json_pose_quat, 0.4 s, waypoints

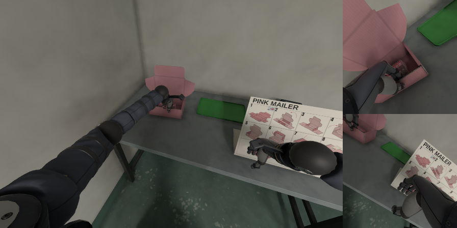R 482 -191 142, 0 10 -100, 100 0 0, 46, tips 14 16 124, 21 77 125, 3 78 125, -12 78 122, -27 80 109. L 758 237 63, 0 0 -100, -99 -10 0, 0, tips 15 -41 125, 24 -55 126, 6 -55 126, -10 -40 66, -21 -39 60. Base. Head 17 41. Camera 132 25 600, 72 23 -65, 30 -95 0
{"right": {"position": [0.482, -0.191, 0.142], "rotation": [0.034, -0.705, -0.708, -0.036], "gripper": 0.046, "thumb": [0.014, 0.016, 0.124], "index": [0.021, 0.077, 0.125], "middle": [0.003, 0.078, 0.125], "ring": [-0.012, 0.078, 0.122], "little": [-0.027, 0.080, 0.109]}, "left": {"position": [0.758, 0.237, 0.063], "rotation": [0.002, -0.742, 0.670, 0.000], "gripper": 0.000, "thumb": [0.015, -0.041, 0.125], "index": [0.024, -0.055, 0.126], "middle": [0.006, -0.055, 0.126], "ring": [-0.010, -0.040, 0.066], "little": [-0.021, -0.039, 0.060]}, "base": [0.000, 0.000, 0.000], "head": [0.305, 0.709]}

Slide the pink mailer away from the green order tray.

{"right": {"position": [0.482, -0.191, 0.143], "thumb": [0.015, 0.016, 0.124], "middle": [0.004, 0.077, 0.125], "little": [-0.027, 0.081, 0.109]}, "left": {"position": [0.701, 0.219, 0.063], "rotation": [0.001, -0.733, 0.680, 0.000], "thumb": [0.017, -0.061, 0.116], "index": [0.022, -0.044, 0.121], "middle": [0.005, -0.044, 0.121], "ring": [-0.010, -0.040, 0.062], "little": [-0.020, -0.039, 0.055]}}
